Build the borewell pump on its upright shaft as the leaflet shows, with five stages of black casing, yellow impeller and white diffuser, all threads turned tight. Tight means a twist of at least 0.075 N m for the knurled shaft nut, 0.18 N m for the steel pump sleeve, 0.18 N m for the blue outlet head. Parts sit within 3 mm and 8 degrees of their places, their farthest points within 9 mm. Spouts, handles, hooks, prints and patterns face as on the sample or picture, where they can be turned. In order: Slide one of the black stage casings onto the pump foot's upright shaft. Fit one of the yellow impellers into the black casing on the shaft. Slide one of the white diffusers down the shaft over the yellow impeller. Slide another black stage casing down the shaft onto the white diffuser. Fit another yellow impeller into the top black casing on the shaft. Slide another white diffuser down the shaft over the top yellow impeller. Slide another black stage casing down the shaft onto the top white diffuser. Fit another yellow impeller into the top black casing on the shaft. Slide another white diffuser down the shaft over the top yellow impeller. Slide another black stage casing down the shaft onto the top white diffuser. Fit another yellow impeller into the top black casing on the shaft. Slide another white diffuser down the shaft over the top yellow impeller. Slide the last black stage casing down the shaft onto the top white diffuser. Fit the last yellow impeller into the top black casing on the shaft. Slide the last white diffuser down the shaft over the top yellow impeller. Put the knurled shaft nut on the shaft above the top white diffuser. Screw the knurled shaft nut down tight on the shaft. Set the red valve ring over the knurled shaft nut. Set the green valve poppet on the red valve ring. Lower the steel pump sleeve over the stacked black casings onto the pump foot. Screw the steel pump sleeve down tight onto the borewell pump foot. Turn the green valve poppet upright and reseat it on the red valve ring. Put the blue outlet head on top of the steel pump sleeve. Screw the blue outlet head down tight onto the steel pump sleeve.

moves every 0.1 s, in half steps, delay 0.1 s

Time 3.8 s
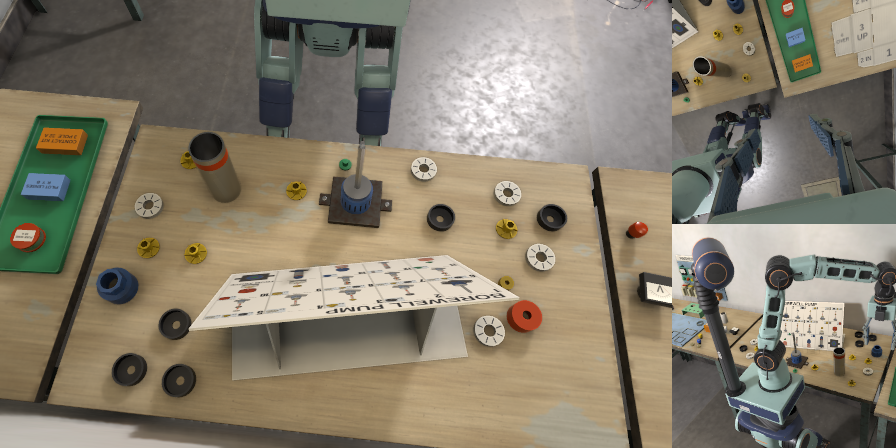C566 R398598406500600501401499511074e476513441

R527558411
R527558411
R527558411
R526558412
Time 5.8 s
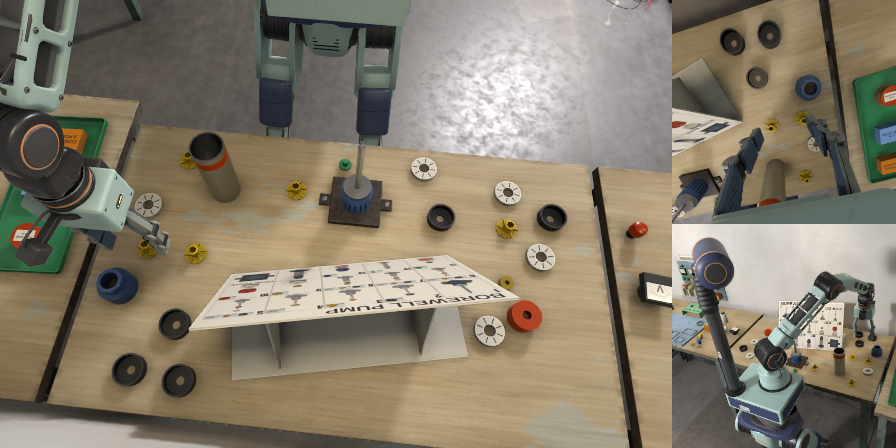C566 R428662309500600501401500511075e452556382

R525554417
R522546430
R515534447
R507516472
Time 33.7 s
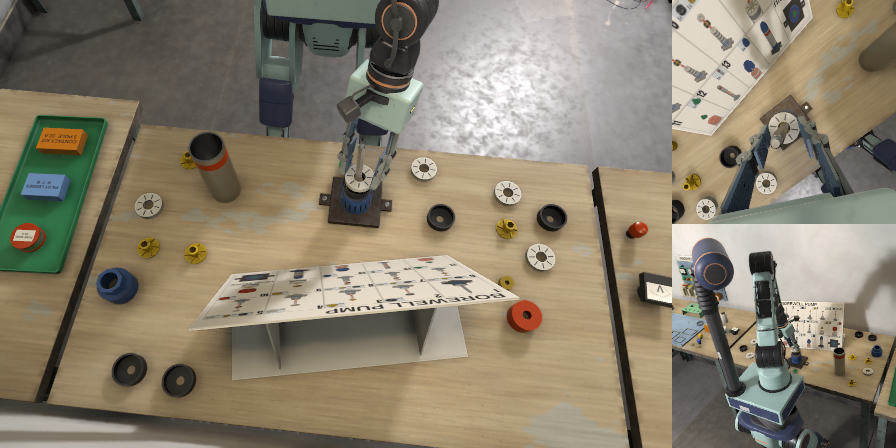C566 R517666351486596476412500548047e512520406

R497502497
R498506499
R498510499
R498514499
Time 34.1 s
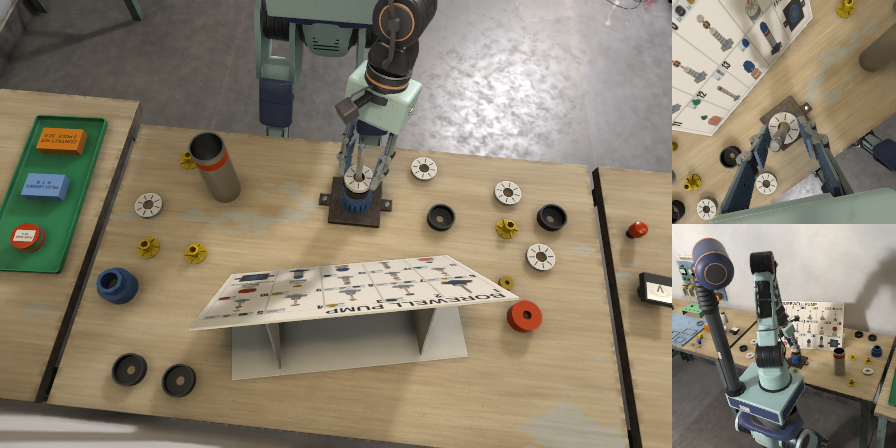C566 R516666351487596476412500548047e512520406

hold
R498516499
hold
hold
R498506499
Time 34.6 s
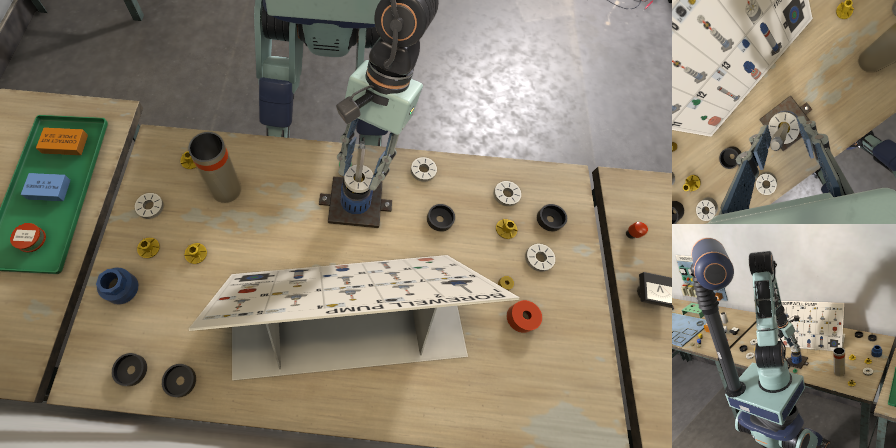C566 R516666351486596475412500548047e512521406

R498500499
hold
R500502497
R501502498
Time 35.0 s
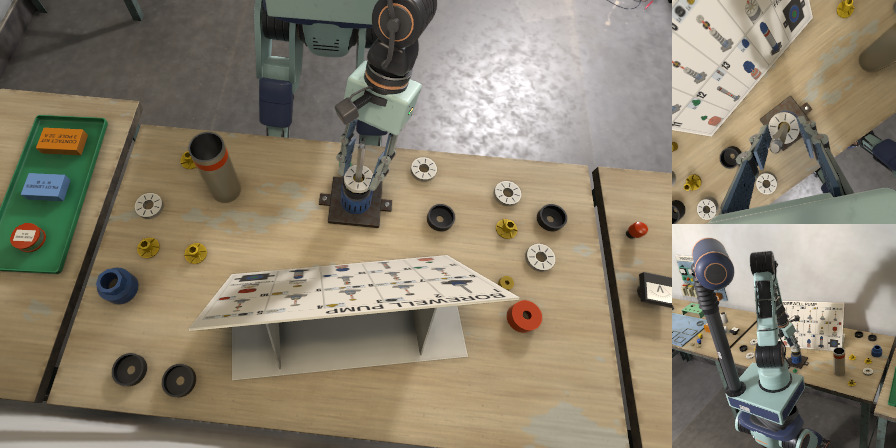C566 R516666351487596476412500548047e511520406

hold
R502502501
hold
R500502503
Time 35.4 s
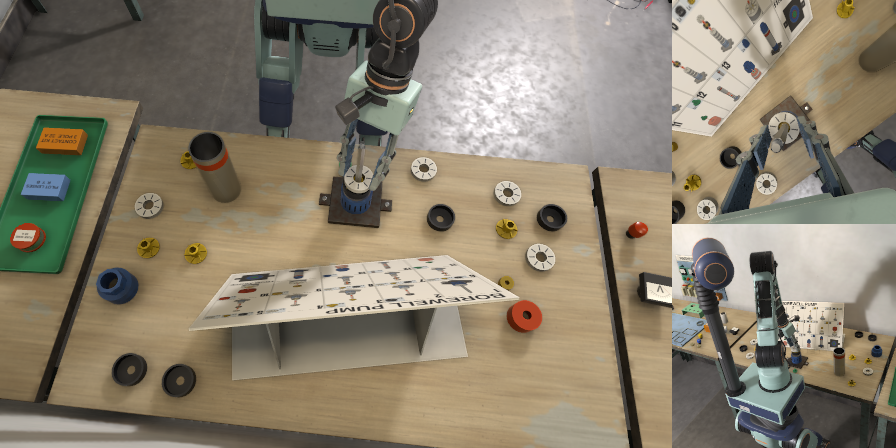C566 R516666351487596476412500548047e512520406

hold
R499502502
R499502502
R496502502
hold
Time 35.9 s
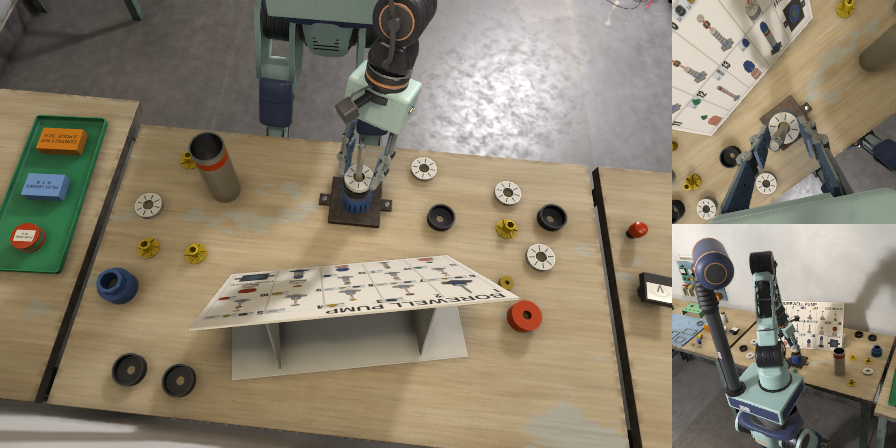C566 R516666351487596476412500548047e512520406

R497502497
hold
hold
R501500498
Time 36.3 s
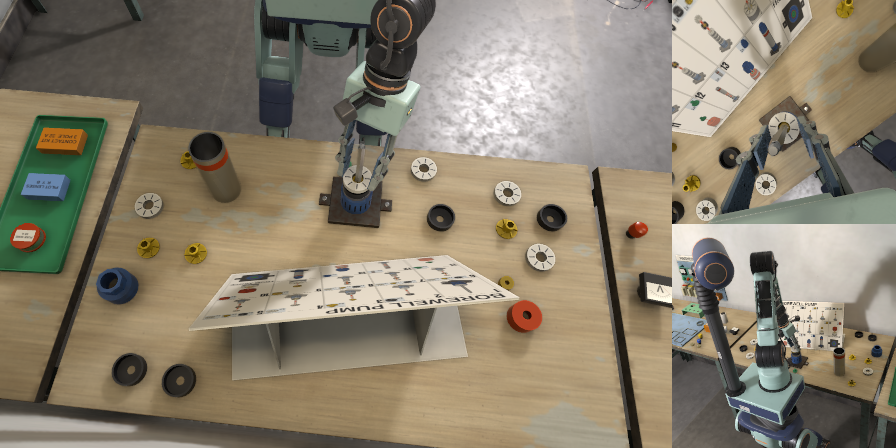C566 R516666351487596476412500548047e512520406

R503500497
R504500498
hold
R502500501
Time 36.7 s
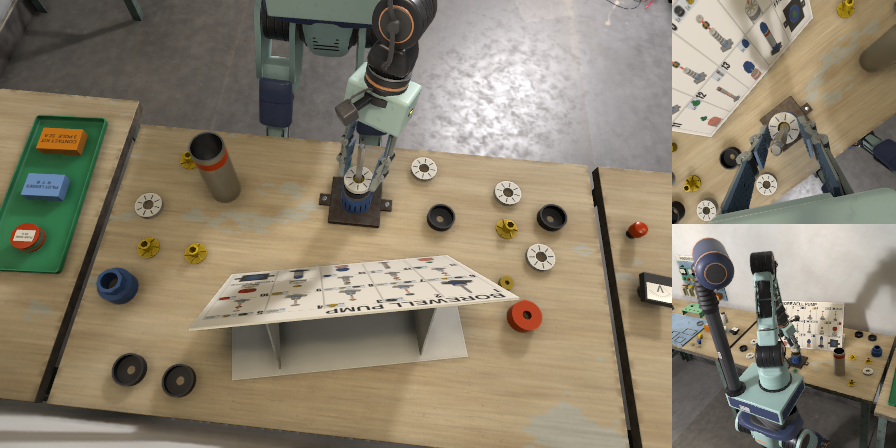C566 R516666350487596476412500548047e512521406

hold
R499502502
R499508502
R499510502
R499506502
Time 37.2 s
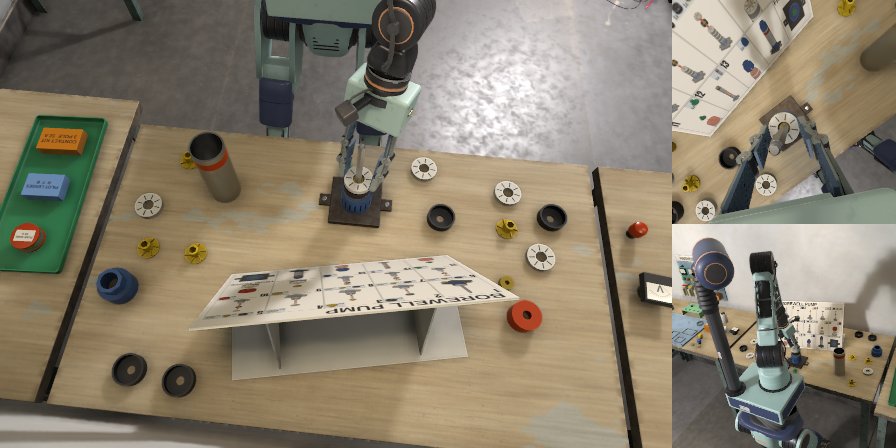C566 R516667351487596476412500548047e513521405

hold
R500500500
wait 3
R500500500500500500516
hold
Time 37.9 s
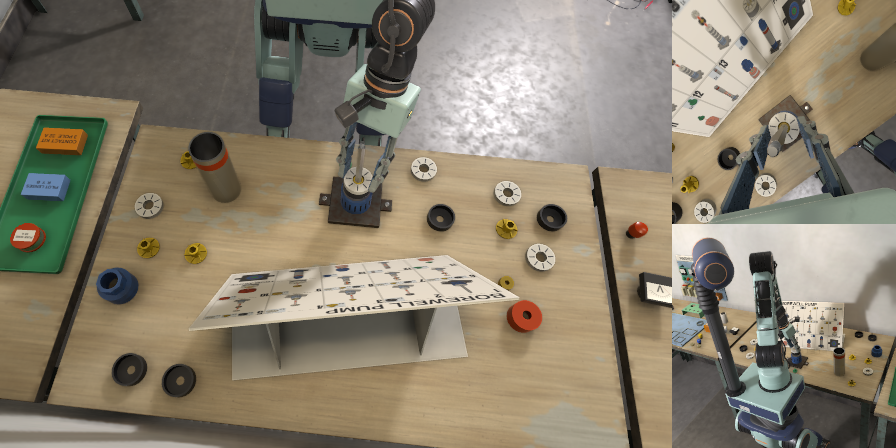C566 R516667351487596476412500548047e513521405

hold
hold
hold
hold
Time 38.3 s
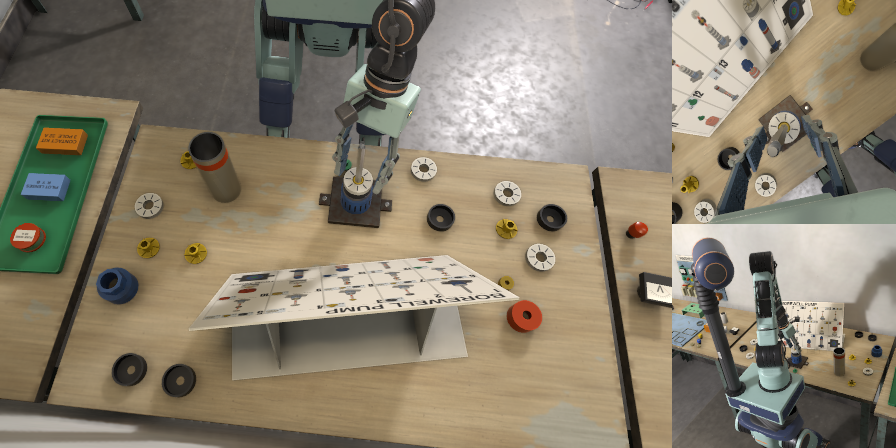C566 R516667351487596476412500548063e513521405

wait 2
R502480504
R507462511500500500512
R517458530503500497500
R531466544507498495500
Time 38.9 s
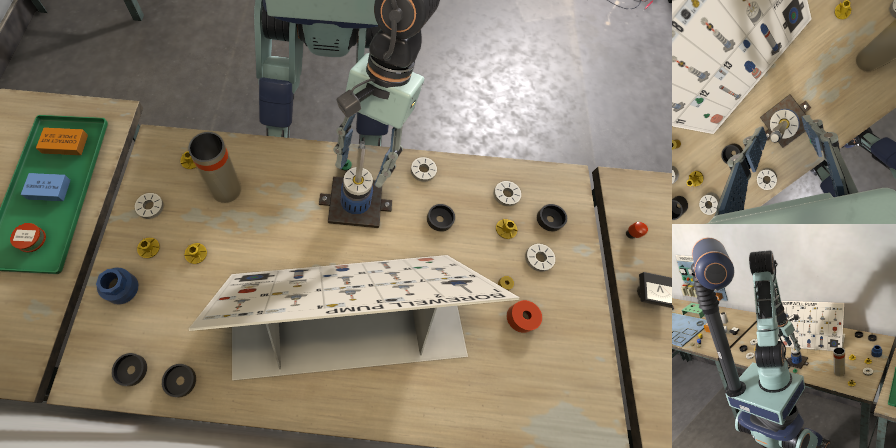C566 R518661354488596476412500548073e509518411

R546484533511496496500
R559506510512496495500
R571526481514496493500
R575538463514496493500
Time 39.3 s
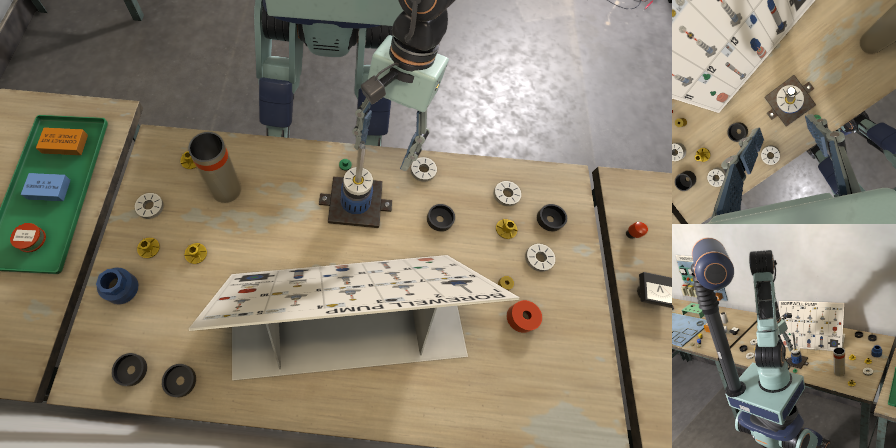C566 R530661356492598484411500545075e510519409

R575544453514496493500
R576548452514494493500e509558411
R574546452512494492500e506562417
R567542454512496492500
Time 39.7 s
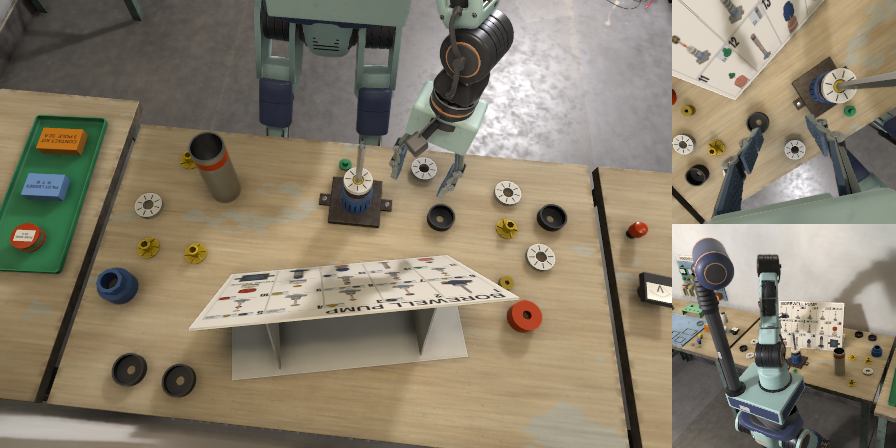C566 R547671346497600494409499542075e513531390

R556534463511496493500
R540524474507498495500
R520512485
hold
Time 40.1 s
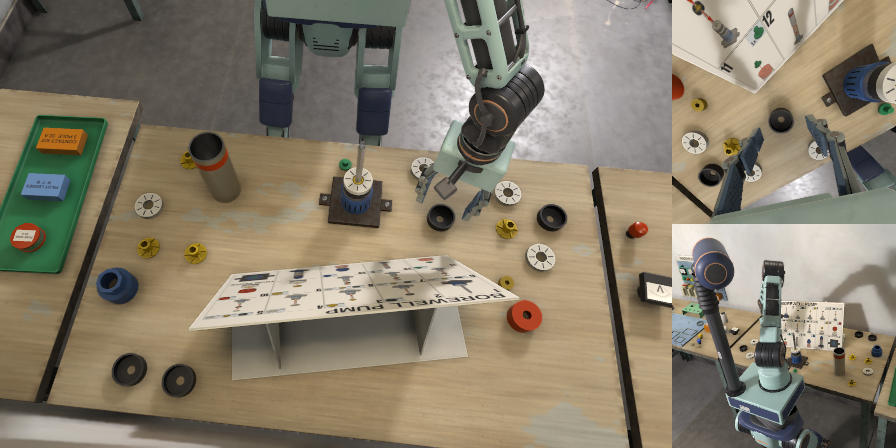C566 R556676340499600501409499541075e515540381

hold
hold
hold
hold
hold
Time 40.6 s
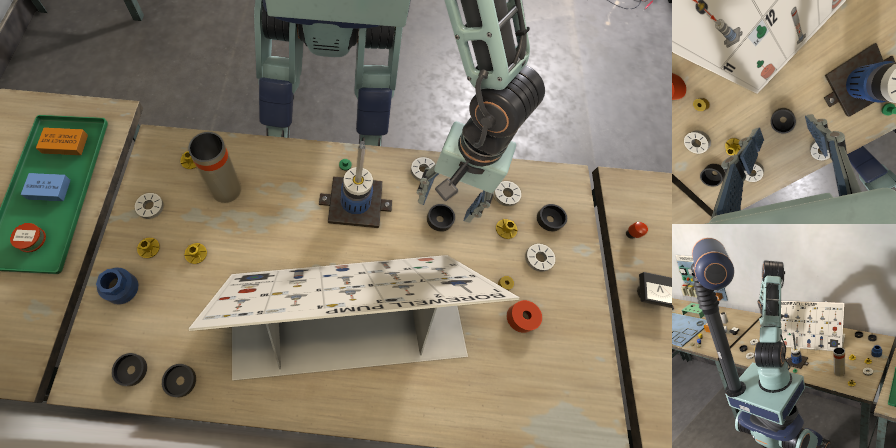C566 R556676340500600500409500541075e515540381

R502514501500498500490
R504532501
R504546501
R504550501
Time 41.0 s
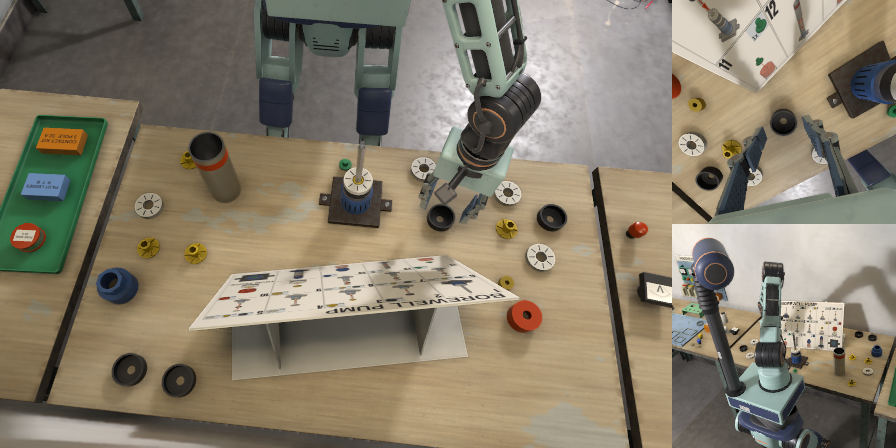C566 R556682340500600500408500540065e517543378

R503540503
R502528501
R500514500
hold
